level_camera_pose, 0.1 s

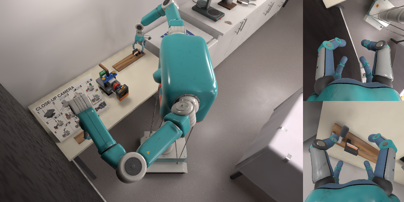R -60 1110 1332, -4 100 1, -84 -3 -54, 90, tips 0 -52 123, 52 0 123, 0 51 123, -52 0 123. L -233 803 373, 0 100 0, 28 0 96, 53, tips 0 33 123, 33 0 123, 0 -33 123, -33 0 123. Base. Camera 2064, 4 83 56, 100 -4 0
R485777583496600501416497446090t500500500i500500500m500500500r500500500 L442701343500600500528500596053t500500500i500500500m500500500r500500500 B500500500

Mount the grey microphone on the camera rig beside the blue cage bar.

R490785591497600502425499434090
